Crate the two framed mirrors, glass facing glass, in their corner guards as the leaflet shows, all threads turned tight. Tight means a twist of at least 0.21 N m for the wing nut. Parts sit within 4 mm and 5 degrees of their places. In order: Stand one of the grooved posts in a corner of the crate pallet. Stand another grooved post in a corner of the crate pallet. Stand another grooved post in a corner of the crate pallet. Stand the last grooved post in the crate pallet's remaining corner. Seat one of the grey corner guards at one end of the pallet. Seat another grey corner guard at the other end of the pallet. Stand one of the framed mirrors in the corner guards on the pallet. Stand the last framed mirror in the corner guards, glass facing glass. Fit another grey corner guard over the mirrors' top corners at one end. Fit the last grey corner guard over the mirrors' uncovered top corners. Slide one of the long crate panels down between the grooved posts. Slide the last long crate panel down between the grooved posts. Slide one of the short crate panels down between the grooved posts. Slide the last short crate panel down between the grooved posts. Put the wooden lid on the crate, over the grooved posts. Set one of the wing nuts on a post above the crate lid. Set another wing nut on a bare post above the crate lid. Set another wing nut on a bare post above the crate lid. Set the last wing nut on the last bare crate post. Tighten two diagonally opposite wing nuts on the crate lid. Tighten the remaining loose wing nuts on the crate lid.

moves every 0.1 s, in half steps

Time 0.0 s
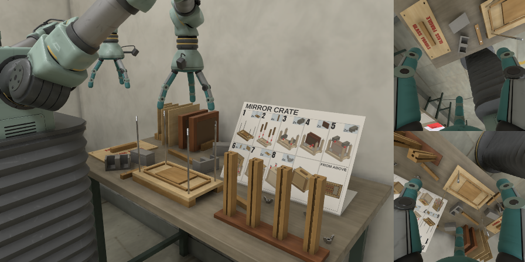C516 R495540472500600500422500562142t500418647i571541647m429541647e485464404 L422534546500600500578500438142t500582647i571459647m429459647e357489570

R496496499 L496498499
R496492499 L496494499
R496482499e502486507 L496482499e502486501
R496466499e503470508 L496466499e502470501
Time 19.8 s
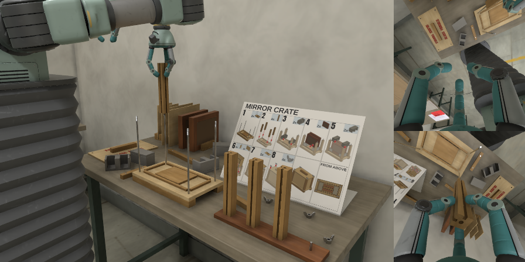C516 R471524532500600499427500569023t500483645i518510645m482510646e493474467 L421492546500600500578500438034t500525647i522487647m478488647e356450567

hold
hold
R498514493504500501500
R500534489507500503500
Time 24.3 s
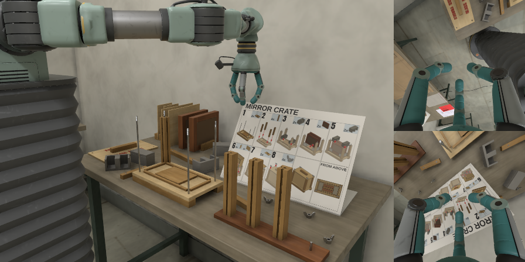C516 R540543502499600500532500595040t500472646i524514647m475514647e504488441 L366492569500600500578500437034t500525647i522487647m478488647e299457568

R496496499
hold
L499498497
hold
L500498496
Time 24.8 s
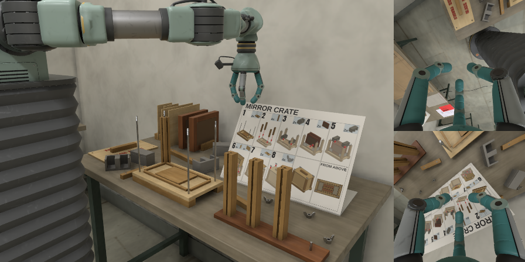C516 R540543503500600500532500595040t500472646i524514647m475514647e504488441 L366493569500600500578500438034t500525647i522487647m478488647e299457568

L501498496
hold
hold
hold
L497498497 B500500499
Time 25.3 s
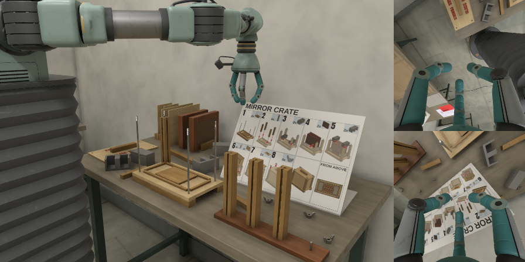C516 R540543503500600500532500595040t500472646i524514647m475514647e504488441 L366493569500600500578500437034t500525647i522487647m478488647e299457568

B500499492
B501498478
B501496461
L504496495 B502495447
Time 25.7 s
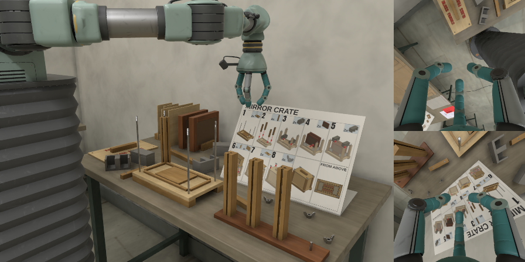C516 R545543489500600500539500592040t500472646i524514647m475514647e505488433 L376493568501600500573499432034t500525647i522487647m478488647e307457571

B502493437
B502493430
B502492427
B502493429
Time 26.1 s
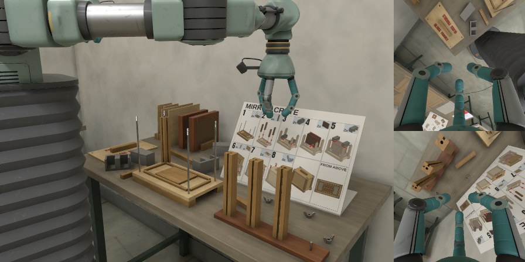C516 R553543450500600500557500582040t500472646i524514647m475514647e502488405 L404493562500600500557500418034t500525647i522487647m478488647e336457579

B501493435
B501495445
B501496458
B501497473
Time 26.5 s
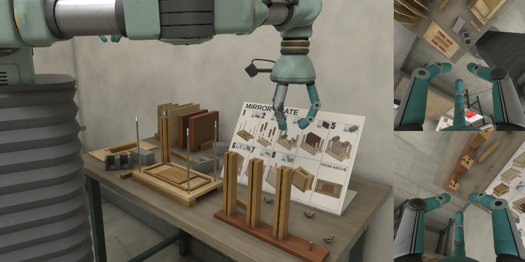C516 R553543421500600500569500573040t500472646i524514647m475514647e495488382 L422492553500600500545500411034t500525647i522487647m478488647e360457582

B501498488
hold
hold
hold
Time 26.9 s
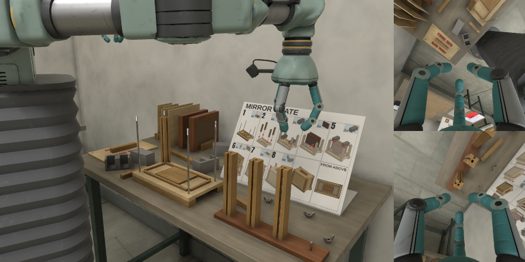C516 R553543420500600500569500572040t500472646i524514647m475514647e495488379 L424493553500600500544500410034t500525647i522487647m478488647e363457581

hold
hold
hold
hold
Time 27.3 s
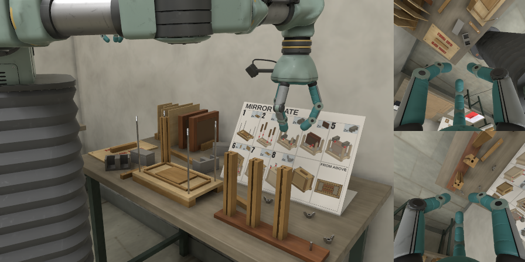C516 R553543419500600500569500572040t500472646i524514647m475514647e495488379 L424492553500600500544500410034t500525647i522487647m478488647e363457582

hold
hold
R494520498t500499501i501500500
R494546498
R493580495t500499500
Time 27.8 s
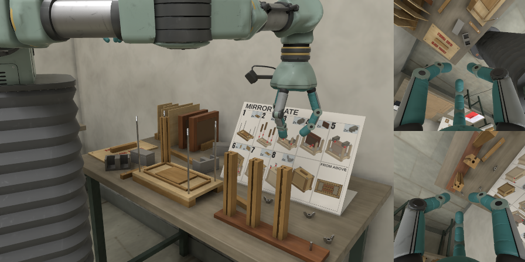C516 R553548419500600500569500572041t500471647i525514647m475514647e495490379 L424493553500600500544500410034t500525647i522487647m478488647e363457582

R493594497
R491586496500502500500
R493562497
R494532498
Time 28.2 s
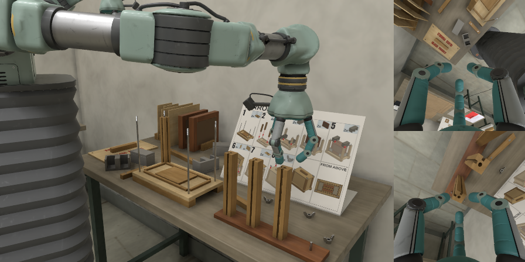C516 R552562419500600500570501572042t500471646i525514647m475514647e494499379 L424493553500600500544500410034t500525647i522487647m478488647e363457582

R496510499501500498500
hold
hold
hold
R496518499
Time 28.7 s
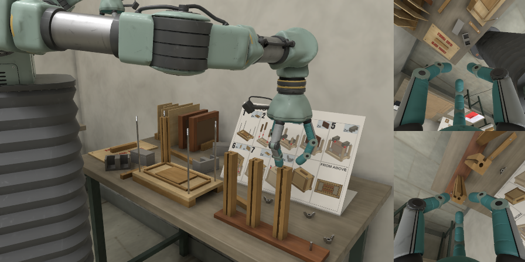C516 R552563419500600500570500572042t500471646i525514647m475514647e494500378 L424492553500600500544500410034t500525647i522487647m478488647e363457582

R496538499500498500500
R496558499
R498562499
R498558499
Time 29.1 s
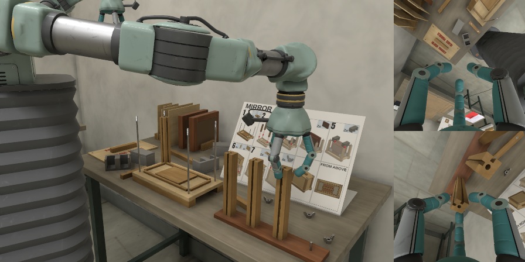C516 R552572419500600500569500572042t500471646i525514647m475514647e493505380 L424493553500600500544500410034t500525647i522487647m478488647e363457582

R496544499
R496524499
hold
hold
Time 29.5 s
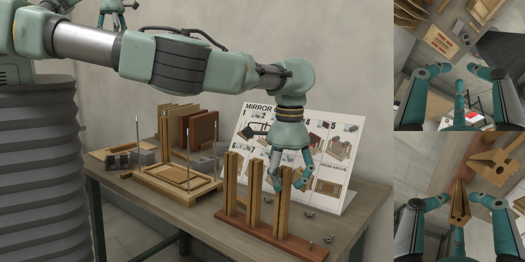C516 R552578419500600500569500572042t500471646i525514647m475514647e493508381 L424493553500600500544500410034t500525647i522487647m478488647e363457582

hold
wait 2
Rt500505500i495498500m505497500
hold
Ri495498500m505497500
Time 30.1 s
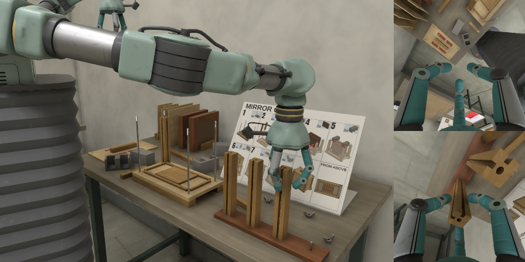C516 R552578419500600500569500572034t500475646i522513647m479512647e493508381 L424493553500600500544500410034t500525647i522487647m478488647e363457582

Rt500505500i495497500m505497500
Rt500502500i497498499m503498499
Rt500507497i490494495m511494495
Rt500512494i482490490m518490490
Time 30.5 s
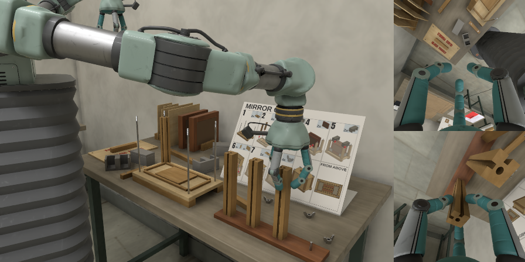C516 R552578419500600500569500572026t500479646i519510646m481510646e493508381 L424493553500600500544500410034t500525647i522487647m478488647e363457582

Rt500514493i480489488m521489488
R498486499t500515493i478489487m522489487
R496464499i478489487m522489487
R496436499500496500500
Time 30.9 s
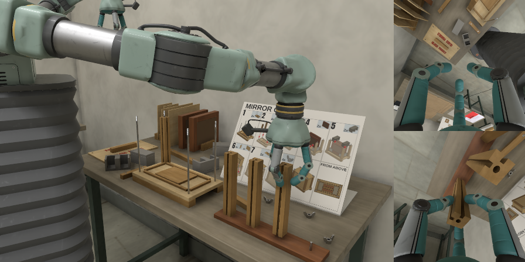C516 R552575419500600500569500572023t500481645i518509645m482509646e493507380 L424493553500600500544500410034t500525647i522487647m478488647e363457582

R496412499500486500500m522489487
R496390499500470500500i477490488
R497368501500450500500
R497352501500436500500
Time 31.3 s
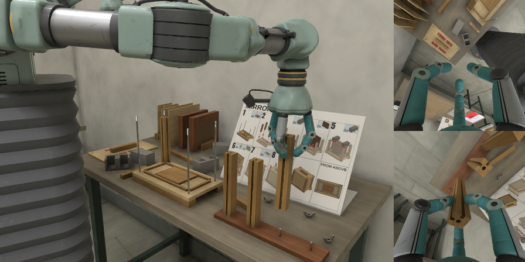C516 R552556419501600500552500585023t500481645i518509645m482508646e494497378 L424492553500600500544500410034t500525647i522487647m478488647e363457581

R496344499500428500500
R493342502499424502500
R486344508499420502500m523490486
R466358528499414502500
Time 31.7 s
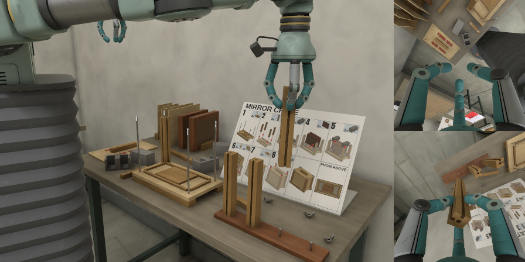C516 R551528420500600500508500600023t500481645i518509645m482508645e494480378 L424492553500600500544500410034t500525647i522487647m478488647e363457581

R438384551500408500500
R409420577500408500500
R391458591500414500500m523491487
R382484596500420500500
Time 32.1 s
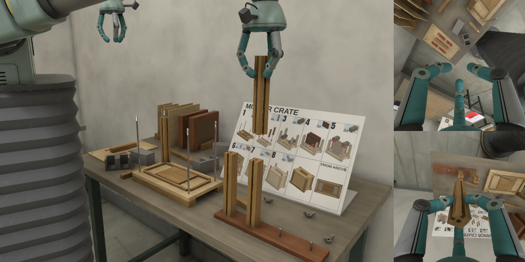C516 R536515433500600500455500589023t500481645i518509645m482508645e492469378 L424492553500600500544500410034t500525647i522487647m478488647e363457582

R379496600500424500500
R380496602499426502500
R380498602499426502500
R380498602499426502500i477491487
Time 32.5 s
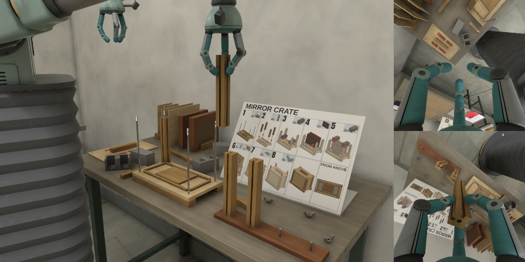C516 R515515452500600499420501560023t500481645i518509645m482509645e493468384 L424493553500600500544500410034t500525647i522487647m478488647e363457581

R381498600502426501500
R379498600502426501500
R381496600502426501500
R379498600499426502500i476491487m524492487
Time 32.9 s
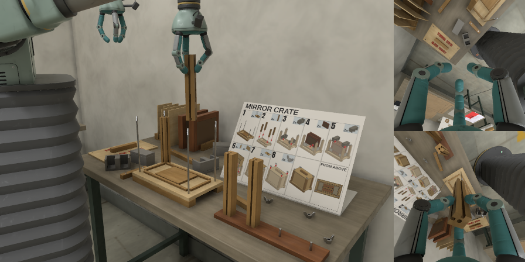C516 R494515470501600500402501518023t500482645i518509645m482509645e494466398 L424493554500600500544500410034t500525647i522487647m478488647e363457581

R381498600499426502500
R381498598501426503500
R381496598502426501500
R381496598502426501500
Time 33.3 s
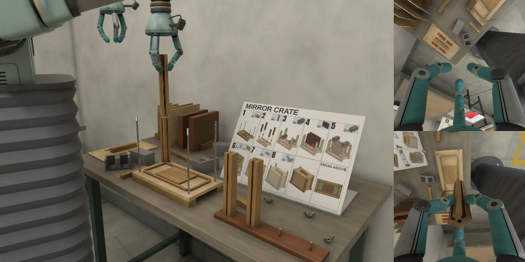C516 R473515488500600500404500473023t500482645i518509646m482509645e491464418 L424493554500600500544500410034t500525647i522487647m478488647e363457581

R381496598502426501500
R385498593502430501500e453498619
R395498586502436501500
R417506567500450500500
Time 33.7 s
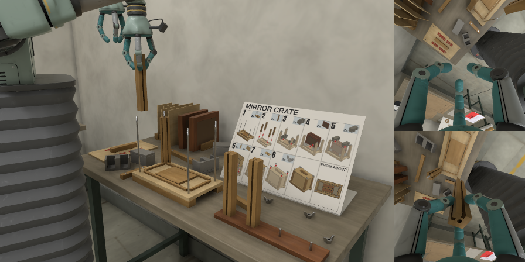C516 R454515505500600500424500435023t500482645i518509646m482509645e483462439 L423493554500600500544500410034t500525647i522487647m478488647e363457581

R448518540502468501500
R477522515502484501500
R494514500t500512494i475492486
R500504496
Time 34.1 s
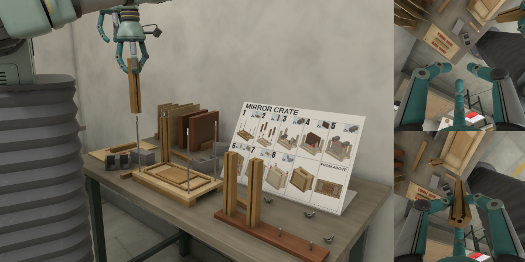C516 R449519509500600500431500428023t500482644i518510645m482509645e480464445 L424493554500600500544500410034t500525647i522487647m478488647e364456581

hold
hold
hold
R497500497
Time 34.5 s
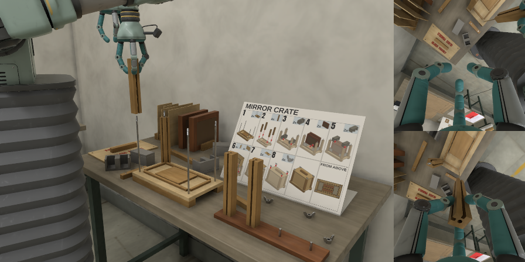C516 R449519509500600500431500428023t500482644i518510645m482509646e479464446 L424493554500600500544500410034t500525647i522487647m478488647e363457581

R498504495
R498508495m525492486
R500510496
R500510496
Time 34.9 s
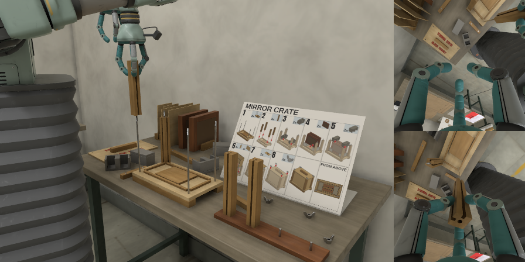C516 R449521509500600500431500428023t500482644i518510645m482509645e480465446 L424493554500600500544500410034t500525647i522487647m478488647e363456581

R499510497
R497510497
R497510497
R498508495
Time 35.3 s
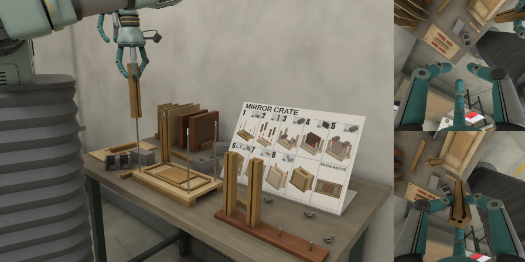C516 R449523509500600500431500428023t500482644i518510645m482509645e480466446 L424493554500600500544500410034t500525647i522487647m478488647e363456581

hold
R500500496t500511495i475492486
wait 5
R500496496
hold
hold
hold
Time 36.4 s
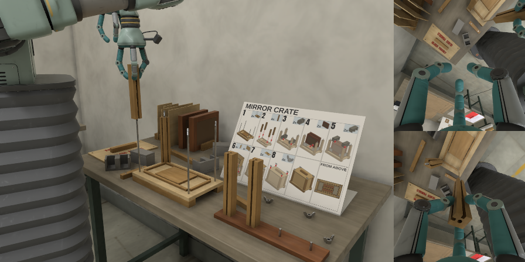C516 R449523509500600500431500428023t500482644i518510645m482509645e480467446 L424493554500600500544500410034t500525647i522487647m478488647e363456581

R499516497497500501500
R501536498
R501566498
R501584498t500510496i474492486m526493486
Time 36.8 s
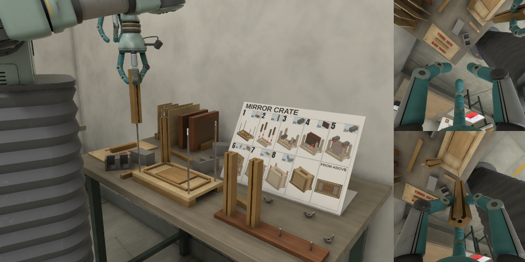C516 R449529509499600499431499428023t500482644i518510645m482509645e481471447 L424493554500600500544500410034t500525647i522487647m478488647e363456581

R501600498
R499604497
R499606497
R498606495500500500500
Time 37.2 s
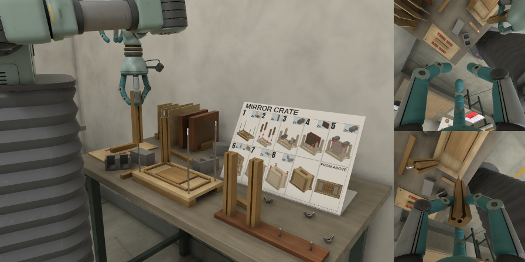C516 R449548509499600499431498428023t500482645i518510646m482510646e482483448 L424493554500600500544500410034t500525647i522487647m478488647e363456581

R498606495t500509495i475493486m525493486e498586506
R497602497e497580501
R499584497
R499564497t500509496i474492485m526493486
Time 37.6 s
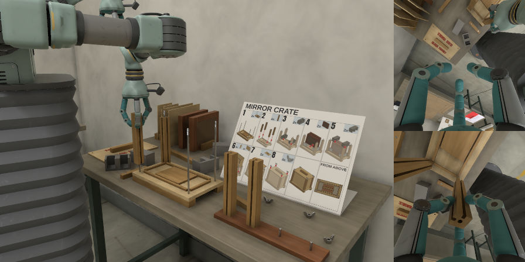C516 R449566509499600498431498428023t500482644i518510646m482510646e482496448 L424493554500600500544500410034t500525647i522487647m478488647e363456581

R499542497
R499528497
R499516497
hold
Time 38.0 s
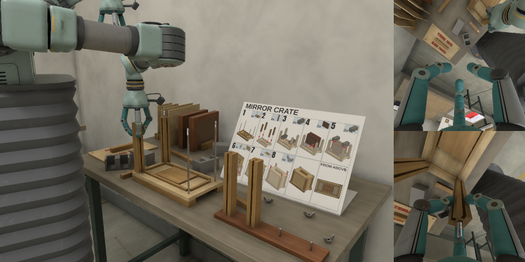C516 R449573509499600498431498428023t500482644i518510646m482510646e481501448 L424493554500600500544500410034t500525647i522487647m478488647e363456581

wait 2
Rt500504498i486496494m513496494
Rt500501500i499500500m501500500
Rt500498500i501501500m499501500
R500494496t500497500i502501500m498501500
R500476496t500496500i503502500m498502500
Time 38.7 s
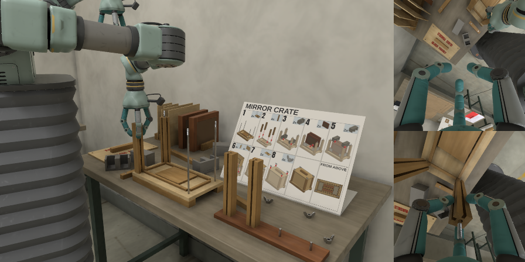C516 R449573509499600498431498428029t500479645i521511646m480511646e481501448 L424493554500600500544500410034t500525647i522487647m478488647e363456581

R500450496t500496500m497502500
R499414497t500498500
R503390493t500498500i502501500m498501500
R526390471t500497501m498501500
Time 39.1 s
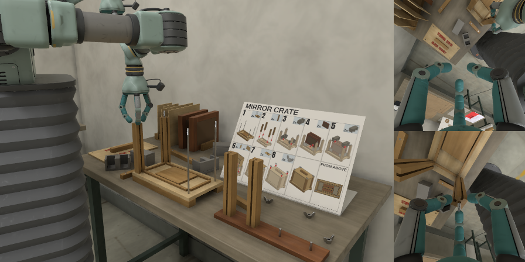C516 R450558509499600499431499428035t500476645i523513646m477513646e483492448 L424493554500600500544500410034t500525647i522487647m478488647e363456581

R558408443t500496501i502501500m498501500
R589436418t500497501
R605456403t500498501
R612472397
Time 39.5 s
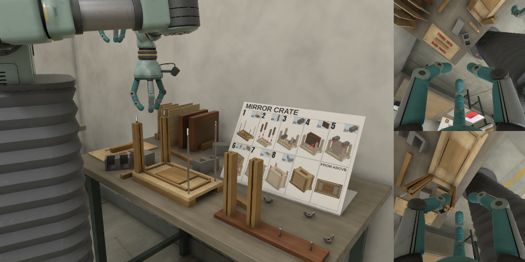C516 R465547495499600499431499428039t500472646i524514646m476514646e490482433 L424493554500600500544500410034t500525647i522487647m478488647e363456581

R614482396500500500500
R614490396t500499500m500501500
R614494396
R614496396
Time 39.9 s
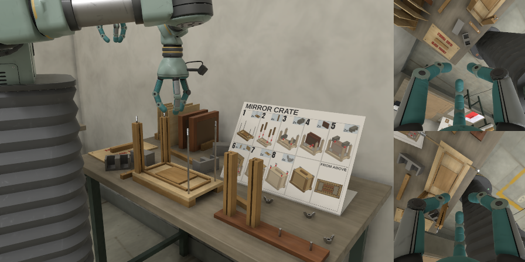C516 R486545477499600499431499428040t500472646i525514646m476514646e495479411 L424493554500600500544500410034t500525647i522487647m478488647e363457582

R614498396501500498500
R615498394
R615500394
R614506396
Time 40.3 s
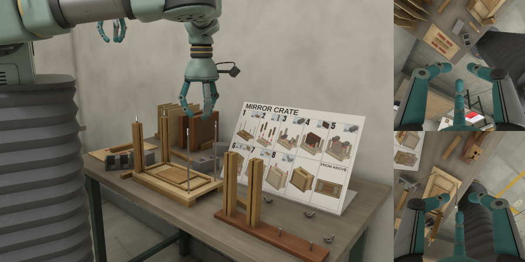C516 R507546459499600500431499428041t500471646i525514646m476514646e496478391 L424493554500600500544500410034t500525647i522487647m478488647e363457582

R612518397
R609536400
R603552404
R593564413501500498500
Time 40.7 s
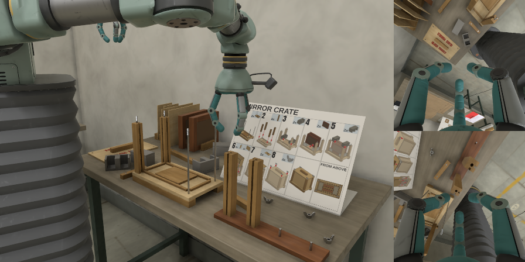C516 R526553442499600500431499428041t500471646i525514646m476514646e494481380 L424493553500600500544500410034t500525647i522487647m478488647e363457582

R582566426
R560556444
R540540462
R520520480
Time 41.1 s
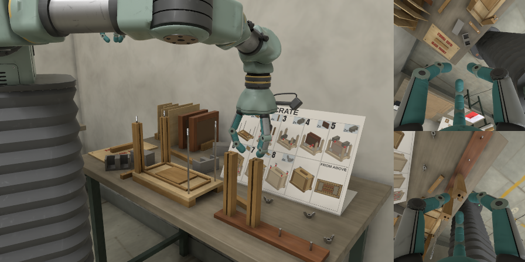C516 R537563432499600500431500428041t500471646i525514646m476514646e494488378 L424493553500600500544500410034t500525647i522487647m478488647e363457582

hold
hold
hold
hold
hold
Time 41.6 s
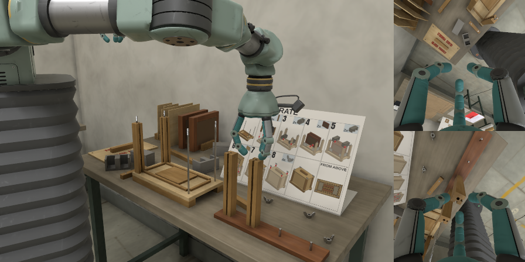C516 R537563432500600500431500428041t500471646i525514646m476514646e494488377 L424492553500600500544500410034t500525647i522487647m478488647e363457582

hold
hold
R497496501
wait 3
R498518499
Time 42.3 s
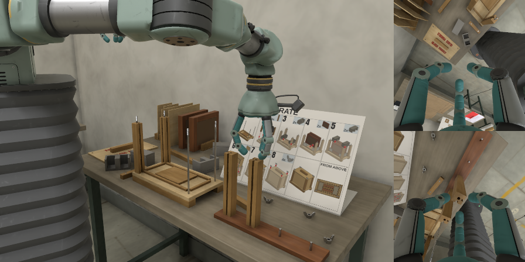C516 R537563432500600500431500428041t500471646i525514646m476514646e494488378 L424493553500600500544500410034t500525647i522487647m478488647e363457582

R497538501
R497558501
R498564499
R498558499
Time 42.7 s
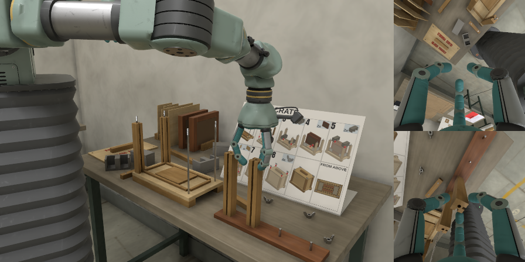C516 R537572432500600500431500428041t500471646i525514646m476514646e494493379 L424493553500600500544500410034t500525647i522487647m478488647e363457581

R496544499
R496524499
R496510499
hold
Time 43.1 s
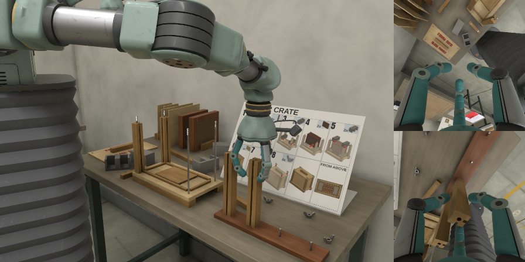C516 R537578432500600500431500428041t500471646i525514646m476514646e494497380 L424493553500600500544500410034t500525647i522487647m478488647e363457581

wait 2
Rt500504500i496498500m503498500
hold
Rt500504500m503498500
Rt500504500i496498500m503498500
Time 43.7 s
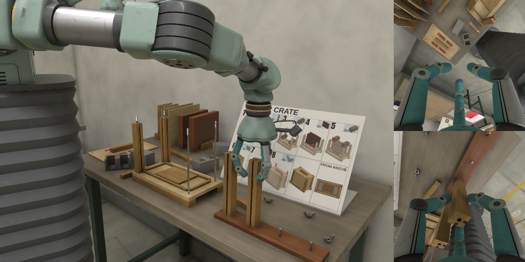C516 R537578432500600500431500428034t500475646i521512646m478513646e494497380 L424493553500600500544500410034t500525647i522487647m478488647e363457582

Rt500504500i496498500m503498500
Rt500504500m503498500
Rt500502499i495498498m505497498
Rt500509496i487493493m513492493
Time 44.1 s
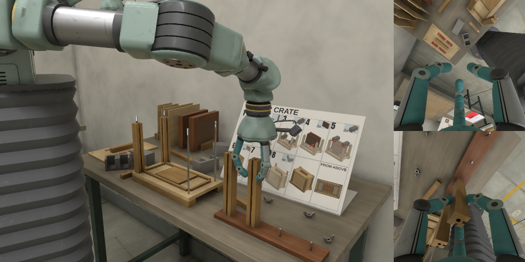C516 R537578432500600500431500428028t500479646i519511647m480511647e494497380 L424493553500600500544500410034t500525647i522487647m478488647e363457582

Rt500515492i479488487m522488487
Rt500516492i478488487m522488487
R496484499
R496464499t500512494i479491488m522490488
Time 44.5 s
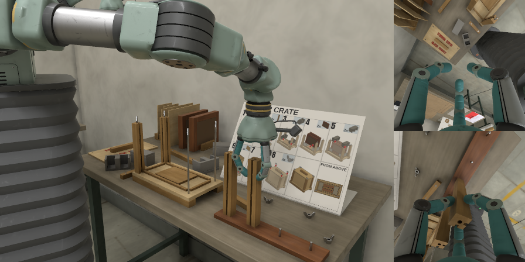C516 R537578432500600500431500428022t500482644i518508645m481509645e494497380 L424493553500600500544500410034t500525647i522487647m478488647e363457582

R496436499500504500500
R493414502500512500500i479492488m522491488
R489390507500526500500
R482370513500544500500
